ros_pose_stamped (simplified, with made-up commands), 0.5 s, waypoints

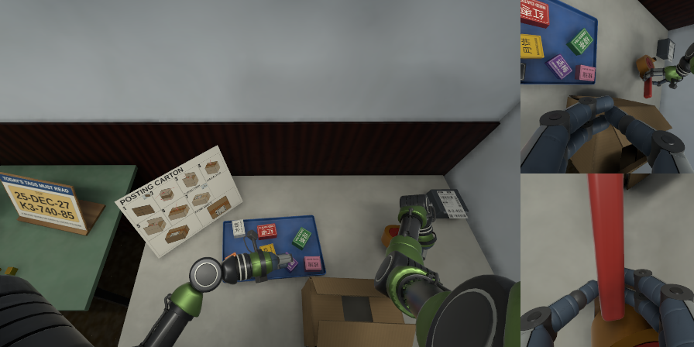R 380 -533 86, -28 15 -95, 52 85 -2, 16, tips 0 -15 144, 12 18 148, -12 17 147. L 303 -69 306, 28 -62 -74, 2 -76 64, 0, tips 0 6 144, 12 -2 146, -12 -4 146. Base. Head 0 55. Camera 105 -2 1019, 57 0 -82, 0 -100 0
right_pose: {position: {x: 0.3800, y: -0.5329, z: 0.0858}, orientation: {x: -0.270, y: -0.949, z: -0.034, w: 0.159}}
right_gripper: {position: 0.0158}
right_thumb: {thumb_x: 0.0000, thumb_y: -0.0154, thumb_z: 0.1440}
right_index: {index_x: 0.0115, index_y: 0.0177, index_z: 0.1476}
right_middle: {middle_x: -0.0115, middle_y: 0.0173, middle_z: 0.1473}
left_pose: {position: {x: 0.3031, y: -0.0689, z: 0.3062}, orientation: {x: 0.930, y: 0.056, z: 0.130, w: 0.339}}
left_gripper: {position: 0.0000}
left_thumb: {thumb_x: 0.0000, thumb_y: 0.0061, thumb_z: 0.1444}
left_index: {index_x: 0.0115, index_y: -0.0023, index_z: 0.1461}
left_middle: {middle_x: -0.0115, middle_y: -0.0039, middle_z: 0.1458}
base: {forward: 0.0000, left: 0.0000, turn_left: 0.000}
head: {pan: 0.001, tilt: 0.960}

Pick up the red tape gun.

right_pose: {position: {x: 0.3813, y: -0.5328, z: 0.1481}, orientation: {x: -0.063, y: -0.924, z: 0.030, w: 0.377}}
right_gripper: {position: 0.0013}
right_thumb: {thumb_x: 0.0000, thumb_y: 0.0035, thumb_z: 0.1361}
right_index: {index_x: 0.0115, index_y: -0.0035, index_z: 0.1392}
right_middle: {middle_x: -0.0115, middle_y: -0.0019, middle_z: 0.1391}
left_pose: {position: {x: 0.3031, y: -0.0688, z: 0.3062}, orientation: {x: 0.930, y: 0.056, z: 0.130, w: 0.339}}
left_thumb: {thumb_x: 0.0000, thumb_y: 0.0050, thumb_z: 0.1447}
left_index: {index_x: 0.0115, index_y: -0.0019, index_z: 0.1456}
left_middle: {middle_x: -0.0115, middle_y: -0.0039, middle_z: 0.1453}
base: {forward: 0.0001, left: 0.0001, turn_left: 0.000}
head: {pan: 0.003, tilt: 0.960}
